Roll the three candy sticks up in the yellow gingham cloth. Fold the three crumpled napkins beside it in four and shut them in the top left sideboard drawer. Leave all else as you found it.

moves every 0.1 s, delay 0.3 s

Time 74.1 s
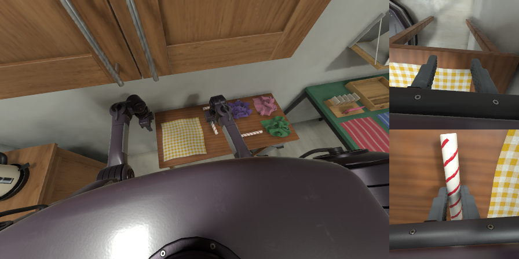C563 R527684354500600500406500466019e550621266 L432675345500600501479500598050e435615261 E488563

R478494495500482500500
R476495494500482500500
R474496494500482500500
R473496495500483500500
R473496494500483500500
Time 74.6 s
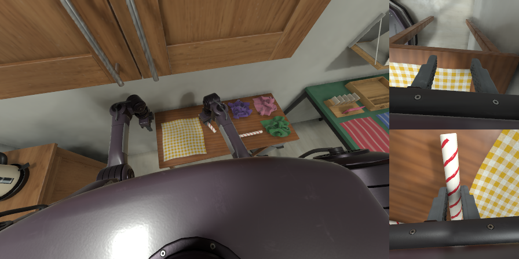C563 R517680352500600500424500436019e548621267 L432675345500600500479500598050e435615261 E488563

R474497494500482501500
R476498495500482501500
R478498495500483500500
R479499494500484500500
R479500495500484500500
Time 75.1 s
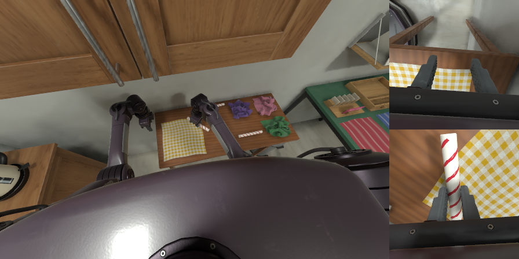C563 R502679350500600500450500414019e544620270 L432675345500600501479500598050e435615261 E488563

R479502495500484500500
R479503495500484501500
R479504495500484501500
R480505495500485500500
R483505496500485500500
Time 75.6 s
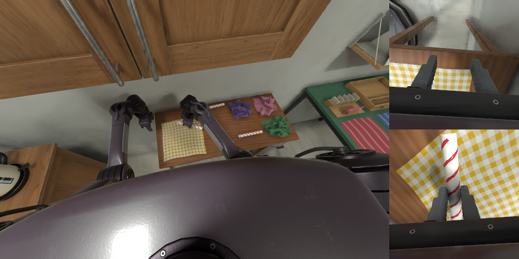C563 R490680347500600500479500402019e541618274 L432675345500600501479500598050e435615261 E488563

R485506496500484500500
R489506497500484501500
R493506497500486501500
R496505498500491500500
R499505499
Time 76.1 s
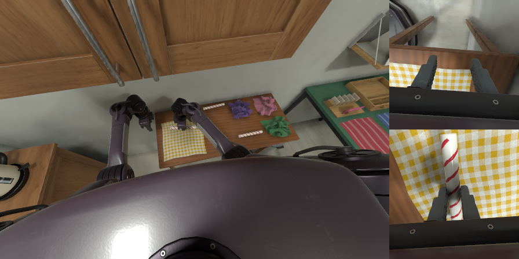C563 R480683345500600500510500400019e538616278 L432675345500600501479500598050e436615261 E488563

R499505499
R500506499
R500506499
R500506499
R500507499
